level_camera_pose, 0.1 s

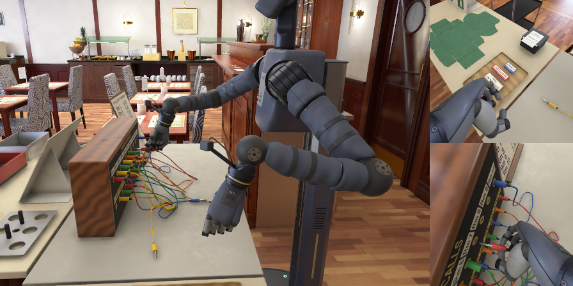R -287 462 1293, -46 65 -61, -5 67 74, 2, tips 16 34 106, 19 57 108, 6 46 62, -10 43 55, -22 42 51. L -10 446 715, -27 82 50, 31 -42 85, 11, tips 18 -29 107, 18 -66 107, 6 -43 74, -10 -41 66, -21 -39 60. Camera 635, 0 31 95, 100 -1 0
R428616573454565439495567574002t500500500i500500500m500500500r500500500l500500500 L498612429473582550531458585011t500500500i500500500m500500500r500500500l500500500

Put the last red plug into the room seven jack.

R426615573454565439495567574000t501509496i501491495 Li500501500
